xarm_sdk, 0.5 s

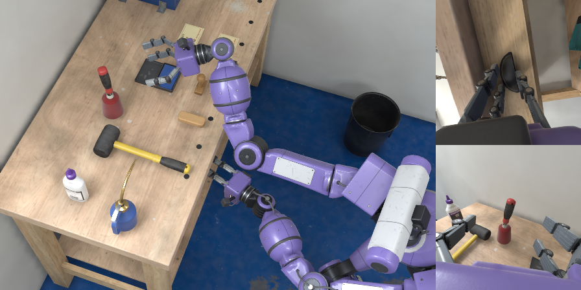R 587 -806 386, 91 -32 -26, -36 -92 -13, 128. L 479 -574 48, 45 -89 0, 0 -1 -100, 33. Camera 948 285 1805, -26 -45 -85, -90 44 4
right.set_servo_cartesian([587.0, -806.1, 386.2, -153.9, -72.9, -46.4])
right.set_gripper_position(848)
left.set_servo_cartesian([479.2, -574.0, 48.3, -89.7, -0.4, -153.5])
left.set_gripper_position(218)

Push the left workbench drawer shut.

right.set_servo_cartesian([587.3, -807.4, 385.0, -153.8, -72.8, -46.5])
left.set_servo_cartesian([476.3, -577.0, 47.8, -89.7, -0.9, -153.5])
left.set_gripper_position(371)
